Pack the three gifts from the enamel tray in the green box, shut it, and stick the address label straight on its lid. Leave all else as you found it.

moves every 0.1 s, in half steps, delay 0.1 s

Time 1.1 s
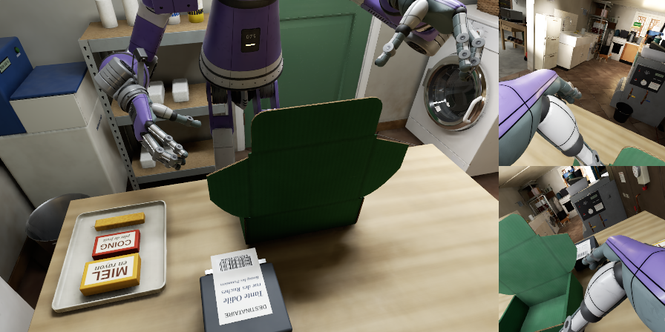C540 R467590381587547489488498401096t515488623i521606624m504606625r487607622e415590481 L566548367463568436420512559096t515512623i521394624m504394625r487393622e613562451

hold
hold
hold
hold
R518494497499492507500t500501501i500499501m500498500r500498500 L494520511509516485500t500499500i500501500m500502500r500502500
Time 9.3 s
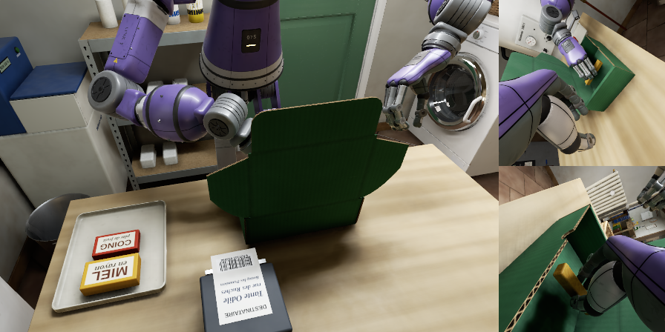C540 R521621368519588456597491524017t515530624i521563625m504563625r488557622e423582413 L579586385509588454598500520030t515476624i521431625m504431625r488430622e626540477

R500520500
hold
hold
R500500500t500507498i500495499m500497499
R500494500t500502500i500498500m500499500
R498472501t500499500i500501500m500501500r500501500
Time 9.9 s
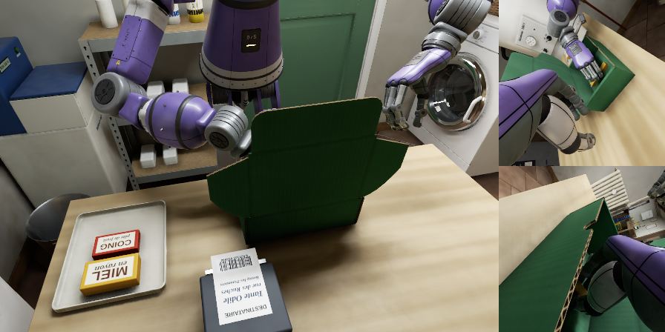C540 R521626368519588456597491524017t514530624i521563625m504563625r488557622e424583414 L579586385509588454598500520030t515476624i521431625m504431625r488430622e626540477

R497442499t500499500i500501500r500502500
R491410504500504500500t500499500i500502500m500502500r500503500
R482394508502508499500t500498500i500503500m500503500r500503500
R454400505500518500500t500495500i500506500m500506500r500507500
R426424499500528500500t501489500i500511500m500511500r500515500
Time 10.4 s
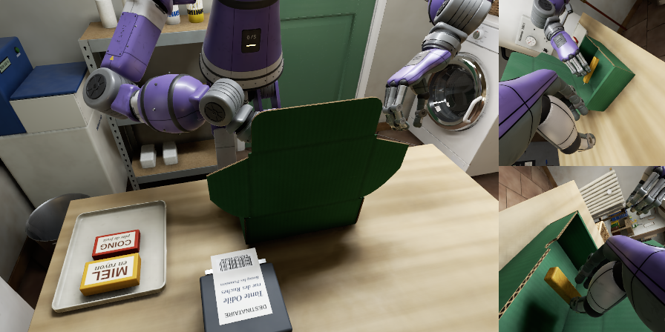C540 R519609368518588456597491521022t514528625i521565626m504566625r488560622e421579411 L579586385509588454598500520030t515476624i521431625m504431625r488430622e626540477

R405450493500538500500t501485500i500515500m500514500r500519500
R399468489499546498500t501483500i500516500m500516500r500516500
R397478479499552498500r500513500
R400486471500552500500r500508500
R406494460500550500500
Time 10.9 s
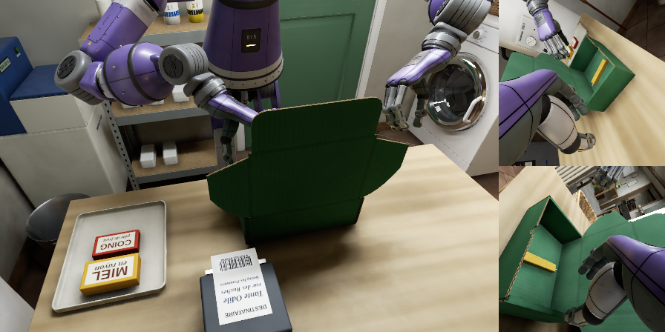C540 R495596366502588452599490486061t515509625i521585626m504585625r487583622e404572420 L579586385509588454598500520030t515476624i521431625m504431625r488430622e626540477

R407500451500552500500
R409506446500552500500
R414510441500552500500
R415512439498552501500
R419514437498550501500
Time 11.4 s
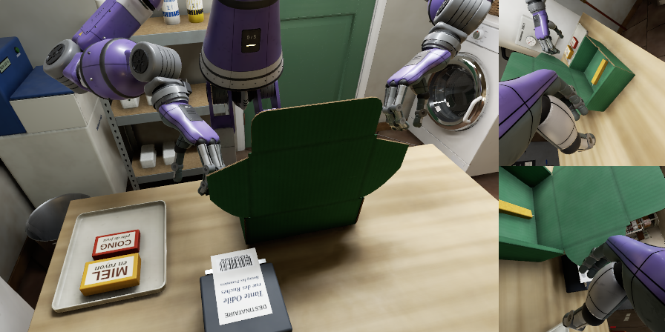C540 R471596354481588456582489444065t515506625i521586626m504587625r487587622e397569426 L579586385509588454598500520030t515476624i521431625m504431625r488430622e626540477

R415516434498552501500
R420518434500552500500
R421518434499550498500
R425518437498548501500
R435516445498540501500
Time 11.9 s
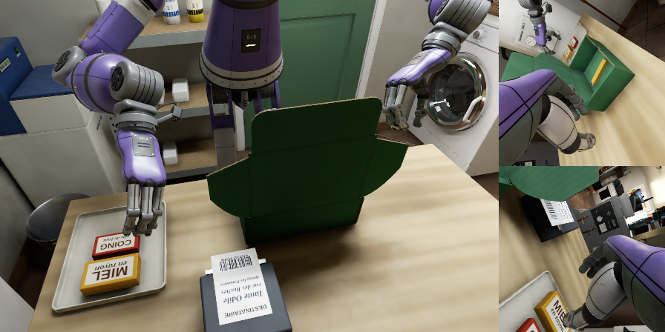C540 R449600337464588469548489413065t515506625i521586626m504587625r487587622e401573425 L579586385509588454598500520030t515476624i521431625m504431625r488430622e626540477

R445514454500534500500
R468506472500520500500
R490502491
hold
hold
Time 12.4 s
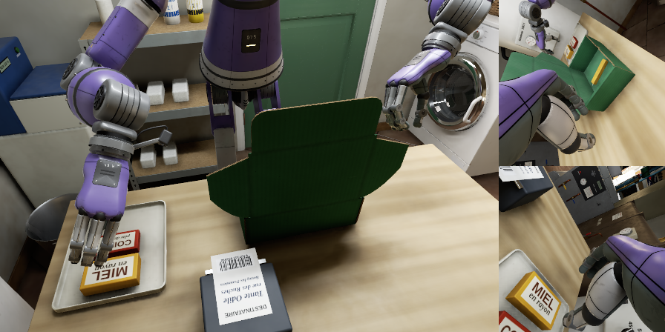C540 R437602328458588478526489404065t515506625i521586626m504587625r487587622e406575421 L579586385509588454598500520030t515476624i521431625m504431625r488430622e626540477

R497534497498500501500
R493566494
R491580495498500501500
R494572496
R497558499
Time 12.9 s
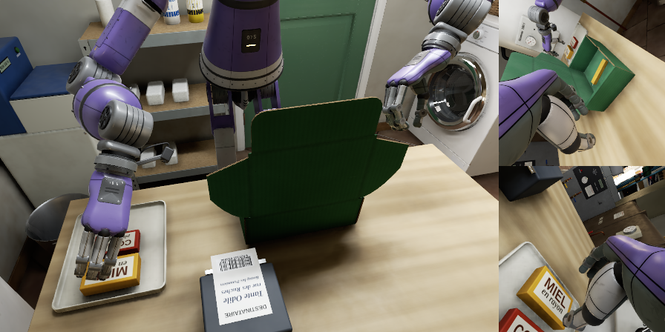C540 R435613328457587477526488404065t515506625i521586626m504587625r487587622e408578424 L579586385509588454598500520030t515476624i521431625m504431625r488430622e626540477

R497544499
R500534500
R500528500
R500516500
R500506500
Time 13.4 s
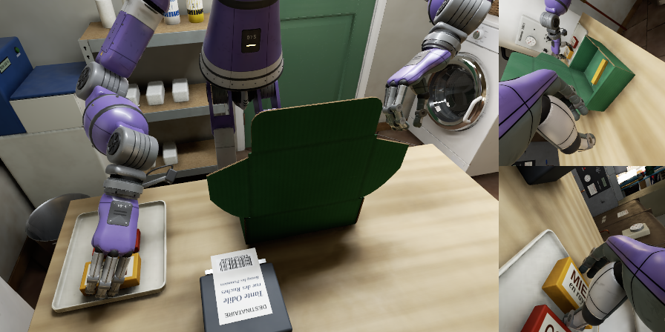C540 R435624327457587477526487404065t515507625i521586626m504587625r487587622e410582426 L579586385509588454598500520030t515476624i521431625m504431625r488430622e626540477

hold
hold
Rt500505500i501495500m500494500r500495500
Rt500511500i501489500m500489500r500489500
Rt500511500i501489500m500489500r500489500
Rt500501500i501499500m500502500r500498500 L500500500
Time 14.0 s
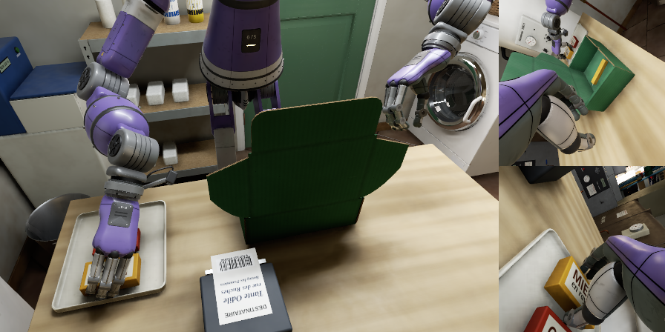C540 R435624327457587476526486404058t515510625i520585625m504581625r487582622e410582426 L579586385509588454598500520030t515476624i521431625m504431625r488430622e626540477

Rt500503500i500502500m501502499
Rt501507499i500499500m501500499
Rm500499499
Rt501510498i500492499m500493499r500498500
Rt501510499r500495500
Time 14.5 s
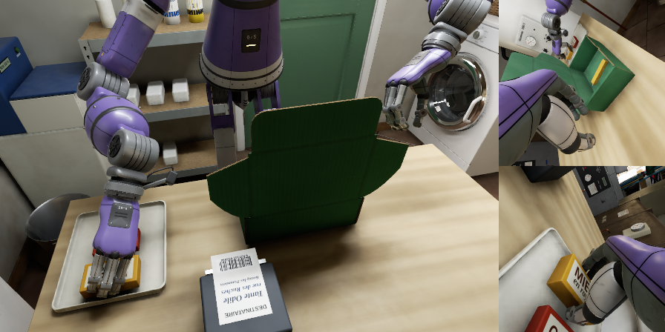C540 R435625327457587477526487404052t515514624i521582626m504582625r487580622e410582426 L579586385509588454598500520030t515476624i521431625m504431625r488430622e626540477

hold
Rt501511499m500494500
R500484500
R500456500
R510434513498494501500
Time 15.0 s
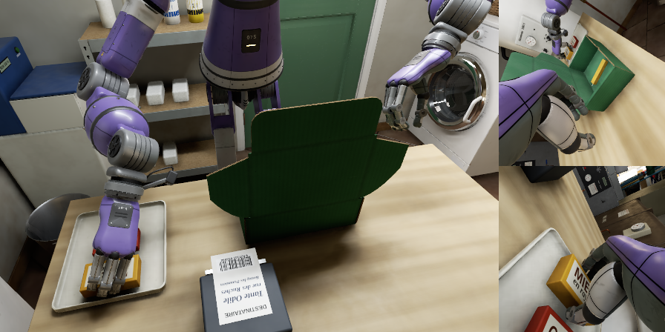C540 R435624328457587477526488404051t515514624i521580625m504580625r487575622e410582426 L579586385509588454598500520030t515476624i521431625m504431625r488430622e626540477

R529430538498482501500
R550438561500470500500
R562448573500460500500
R568458577502452499500
R573462578502448499500e452454521
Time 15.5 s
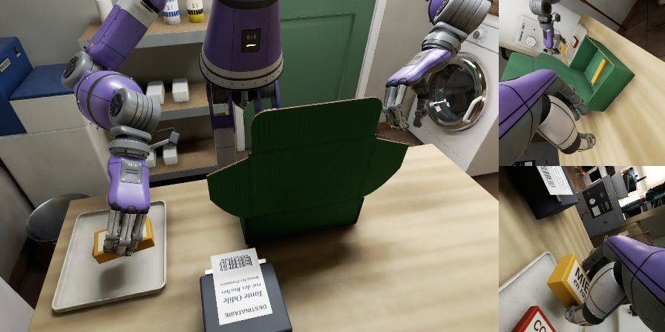C540 R444608338462587468544487411051t515514624i521580625m504580626r487575622e401576430 L579586385509588454598500520030t515476624i521431625m504431625r488430622e626540477

R577466572500448500500e463456510
R585466566500448500500
R589470560502448499500
R589470551502448499500
R593474545500448500500
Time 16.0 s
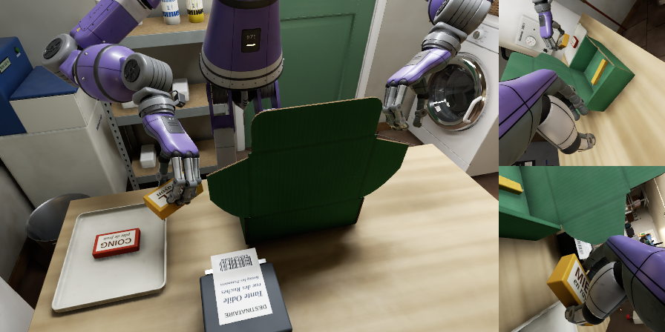C540 R465599355480587455579487440051t516514624i521580625m504580626r487575622e394567432 L579586385509588454598500520030t515476624i521431625m504431625r488430622e626540477

R597480539500448500500
R603486536502450499500t499511499
R606492533502452499500
R608498530500456500500
R611504524500460500500
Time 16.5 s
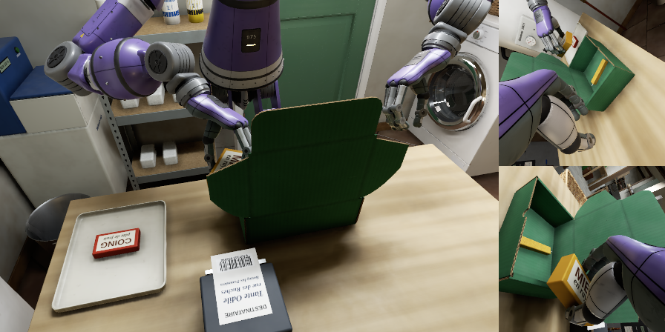C540 R491595365501587451597488480051t515514624i521580625m504580626r487575622e401570422 L579586385509588454598500520030t515476624i521431625m504431625r488430622e626540477

R616510522501460497500
R614516516501464497500
R612528513500466500500
R600540509500472500500
R578558504500480500500
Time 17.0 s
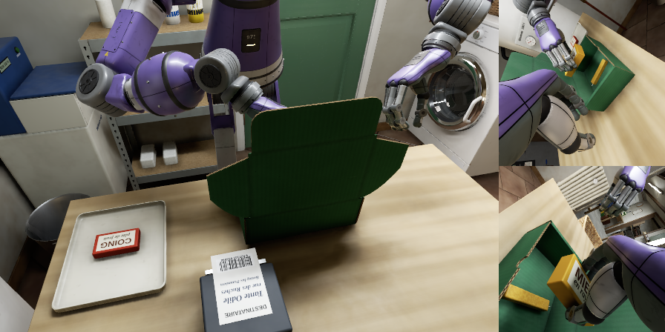C540 R521599370517587454598488513051t515514624i521580625m504580626r487575622e422577409 L579586385509588454598500520030t515476624i521431625m504431625r488430622e626540477

R553584497499484498500
R525592493499490498500
R510588493
R503566497500498500500
R499548498
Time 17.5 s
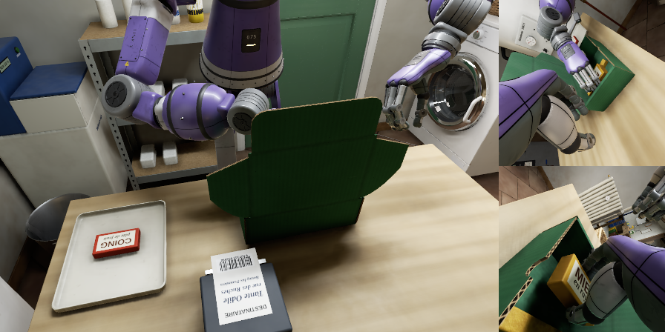C540 R534618370523587456596488526051t515514624i521580625m504580626r487575622e432583409 L579586385509588454598500520030t515476624i521431625m504431625r488430622e626540477

R497526499
R498512501
hold
hold
Rt500506500i500497500m500497500
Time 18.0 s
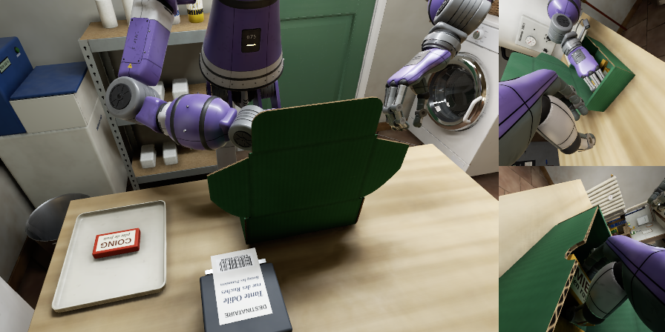C540 R534625370523587456596488526051t515514624i521580625m504580626r487575622e433584411 L579586385509588454598500520030t515476624i521431625m504431625r488430622e626540477

R500494500t501500500i500501500m500499500
R498470501t500499500m500501500r500501500
R497442499500502500500t500499500i500502500m500502500r500502500
R491410504500506500500t499498500i500502500m500503500r500503500
R477394508500510500500t500495500i500505500m500505500r500509500
R450400504503516501500i500504500r500510500
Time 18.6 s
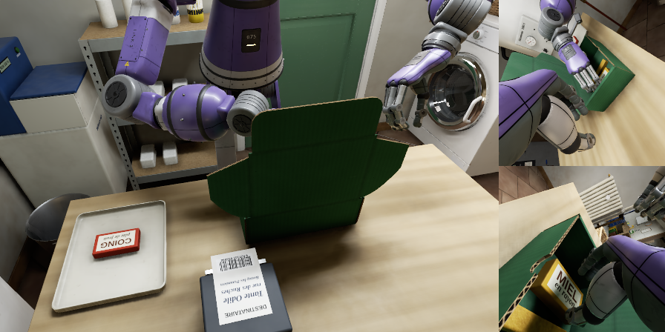C540 R533614370522587456596488525055t515512625i521582625m504582626r487577622e431582409 L579586385509588454598500520030t515476624i521431625m504431625r488430622e626540477

R420428495503522501500
R395452489503530503500
R383470485502536504500
R379482482502540504500
R376490479502544504500
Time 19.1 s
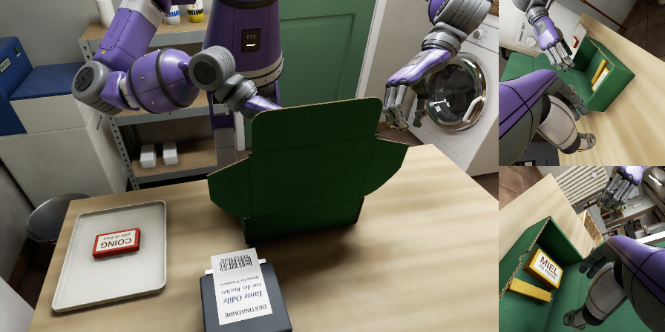C540 R512596369511588454599489503063t515508624i521586625m504586626r487586622e415575412 L579586385509588454598500520030t515476624i521431625m504431625r488430622e626540477

R380496475503546503500
R392498472503546503500
R402502470502548506500
R406506469502550506500
R408510468502552504500
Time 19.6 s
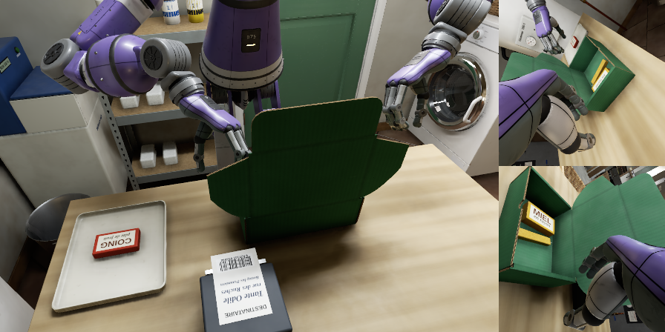C540 R481595362490589456592492463063t515508624i521586625m504586626r487587622e398567423 L579586385509588454598500520030t515476624i521431625m504431625r488430622e626540477

R410510469502552504500
R417512468504552505500
R419514468504552505500
R420516467502552506500
R423514468502550506500
